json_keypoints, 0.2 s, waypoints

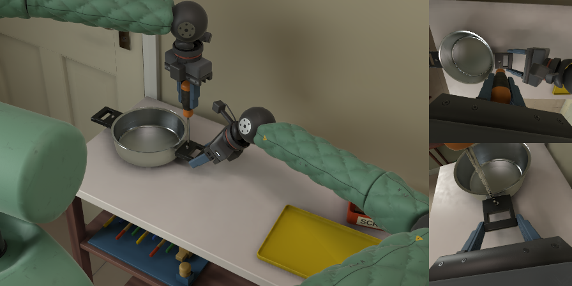R 753 107 46, -2 69 -73, 100 3 0, 66. L 749 149 203, 1 -1 -100, -19 -98 1, 28. Base. Camera -202 -455 972, 68 38 -62, 51 -86 4
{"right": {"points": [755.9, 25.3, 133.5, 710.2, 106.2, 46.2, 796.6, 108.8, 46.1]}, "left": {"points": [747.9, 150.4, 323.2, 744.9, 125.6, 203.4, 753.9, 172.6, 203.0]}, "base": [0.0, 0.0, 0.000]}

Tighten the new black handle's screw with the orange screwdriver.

{"right": {"points": [756.1, 25.5, 133.4, 715.5, 106.4, 45.9, 791.8, 108.7, 45.9]}, "left": {"points": [748.1, 150.0, 320.5, 746.7, 140.3, 200.5, 750.5, 159.9, 200.5]}, "base": [-0.1, 0.0, 0.000]}
